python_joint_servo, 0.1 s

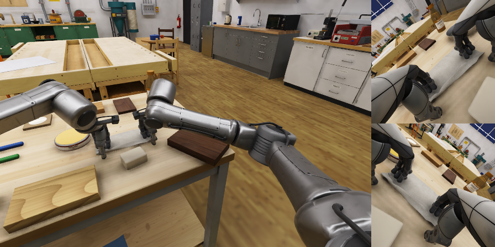R joints 58 47 -46 104 49 -84 51, 723 -191 18, -5 0 -100, 99 13 -5, 43, tips 14 21 134, 25 80 135, 7 81 135, -11 81 131. L joints 87 31 -71 71 -115 68 -130, 729 -29 18, -5 1 -100, -98 19 5, 43, tips 14 -21 134, 25 -80 135, 7 -80 135, -11 -81 131. Torso joints 577. Camera 136 -42 448, 75 -39 -53, -46 -89 0
right.servo_j([1.018, 0.822, -0.800, 1.813, 0.857, -1.464, 0.891])
right.gripper.move(0.043)
right.move_thumb(0.014, 0.021, 0.134)
right.move_index(0.025, 0.080, 0.135)
right.move_middle(0.007, 0.081, 0.135)
right.move_ring(-0.011, 0.081, 0.131)
left.servo_j([1.522, 0.548, -1.240, 1.235, -1.999, 1.191, -2.273])
left.gripper.move(0.043)
left.move_thumb(0.014, -0.021, 0.134)
left.move_index(0.025, -0.080, 0.135)
left.move_middle(0.007, -0.080, 0.135)
left.move_ring(-0.011, -0.081, 0.131)
torso.move(0.577)

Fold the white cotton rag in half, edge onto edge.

right.servo_j([1.011, 0.828, -0.797, 1.832, 0.857, -1.473, 0.900])
right.move_index(0.026, 0.081, 0.136)
right.move_middle(0.006, 0.081, 0.136)
left.servo_j([1.521, 0.554, -1.243, 1.253, -2.001, 1.196, -2.260])
left.move_middle(0.007, -0.081, 0.136)
